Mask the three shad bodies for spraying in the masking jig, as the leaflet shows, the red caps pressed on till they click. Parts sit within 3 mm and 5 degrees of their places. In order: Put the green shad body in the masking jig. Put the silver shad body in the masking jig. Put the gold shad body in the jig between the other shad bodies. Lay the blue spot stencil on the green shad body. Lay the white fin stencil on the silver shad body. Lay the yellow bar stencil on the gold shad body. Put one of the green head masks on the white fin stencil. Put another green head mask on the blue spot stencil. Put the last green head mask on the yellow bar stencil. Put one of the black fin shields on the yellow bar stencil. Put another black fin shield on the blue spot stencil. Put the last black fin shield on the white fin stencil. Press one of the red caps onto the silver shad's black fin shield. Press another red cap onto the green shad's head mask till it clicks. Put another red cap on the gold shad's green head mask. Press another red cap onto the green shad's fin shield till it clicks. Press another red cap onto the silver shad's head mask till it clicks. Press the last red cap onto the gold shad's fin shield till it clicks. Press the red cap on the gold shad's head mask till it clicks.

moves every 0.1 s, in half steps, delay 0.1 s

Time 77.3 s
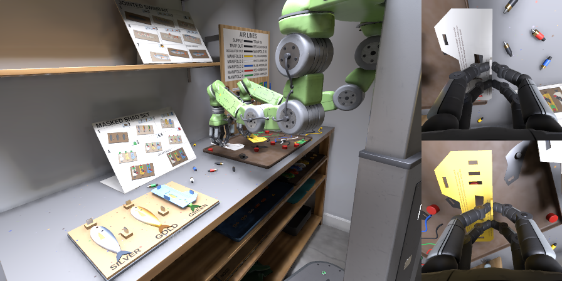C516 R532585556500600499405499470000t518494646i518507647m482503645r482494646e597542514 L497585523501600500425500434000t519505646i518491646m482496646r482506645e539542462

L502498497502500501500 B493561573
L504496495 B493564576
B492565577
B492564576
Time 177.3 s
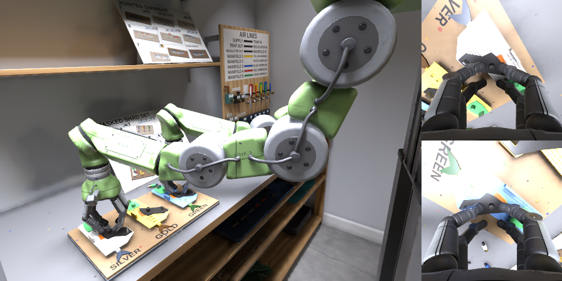C516 R462597441500600500400500505026t518479647i518520646m482518647r482483646e539548438 L421596393500600500401500484020t518518646i518482646m482483646r482517646e494542369

R506454510501498502500t500511497i500485495m500487495r500513495 L505456501502506499500
R512444525t500512497i500484494m500485494r500515494 L510446506500516500500
R525454555500496500500t500497502i500503502m500506502r500494502 L519454512500542500500
R536472583499492498500t500494503i500509504r500489504 L530470520500568500500
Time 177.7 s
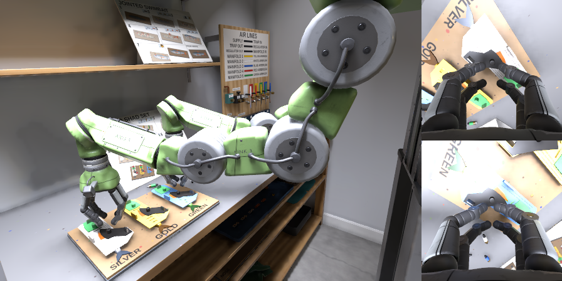C516 R463589443499600500400499504005t518488644i518509643m482507643r482493643e539546439 L422589393500600500401500489020t518518646i518482646m482483646r482518646e494539369

R543488598499492498500 L535486524500580500500
R541494599499492498500 L532492523500578500500
R536498586502494499500 L521498513499550498500
R529498566502494499500 L509498504
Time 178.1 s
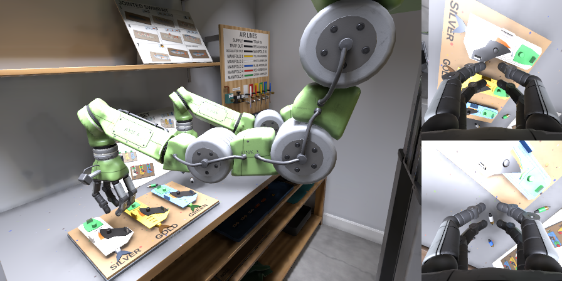C516 R471585461500600499400500499019t518482647i518517646m482517646r482483646e543546447 L427585398500600500408500539020t518518646i518482646m482483646r482518646e498540370

R518498536
R507498512 L502498499500500500500
hold
hold
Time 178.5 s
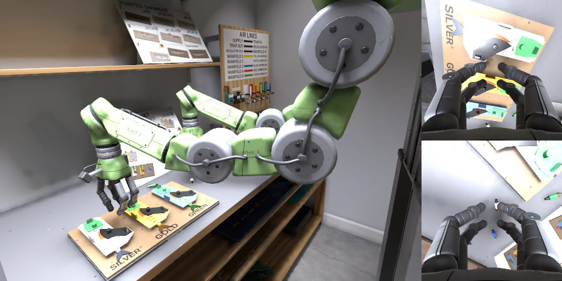C516 R474585470500600499400500496019t518482647i518518647m482518646r482483646e546546451 L428585398500600500412500547020t518518646i518482646m482483646r482518646e498540370

hold
hold
B501498497
B503490488
B505478474
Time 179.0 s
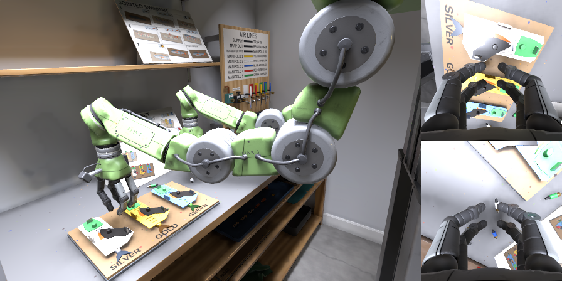C516 R474585471500600500400500496020t518482647i518518647m482518646r482483646e546545451 L428585399500600500412500547020t518518646i518482646m482483646r482518646e498540371

L504498507 B507466459
B509456446
B511447437
B512441429
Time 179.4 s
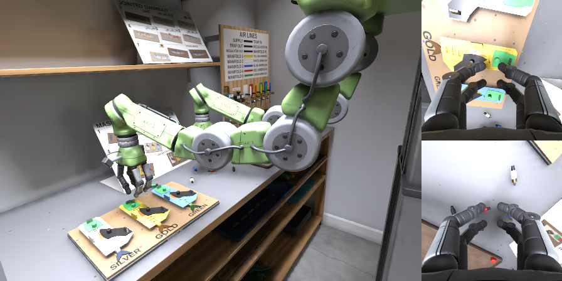C516 R488585494500600500400500507020t518482647i518518647m482518646r482483646e557546468 L435585427501600500417500556020t518518646i518482646m482483646r482518646e501540393

B512437424
B512436422
B512436423
B511439426
